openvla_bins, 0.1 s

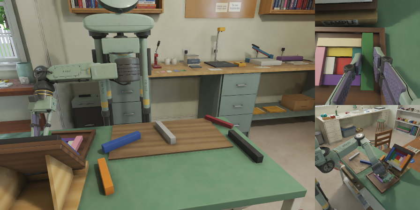R -455 114 730, 7 97 -24, -99 5 -9, 24. Camera 450, -1 -93 -37

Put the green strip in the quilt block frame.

128 133 130 128 128 128 38
